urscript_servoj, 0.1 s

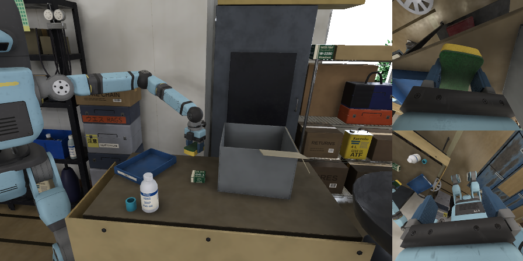R joints 145 -6 -127 50 -25 102 -137, 589 34 620, 0 0 -100, 0 -100 0, 94. L joints 11 91 -29 85 93 -72 -82, 444 765 67, 0 0 -100, 97 24 0, 56. Torso joints 369. Camera 1269 94 569, -72 59 -36, 63 78 1
servoj([2.5265, -0.1018, -2.2227, 0.8701, -0.4300, 1.7772, -2.3864]) # right
rq_move(0) # right
servoj([0.1867, 1.5915, -0.5016, 1.4843, 1.6149, -1.2615, -1.4310]) # left
rq_move(102) # left
set_torso([0.369])

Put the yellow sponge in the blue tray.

servoj([0.1803, 1.7222, -0.5465, 1.6206, 1.7101, -1.2022, -1.4455]) # left
rq_move(106) # left
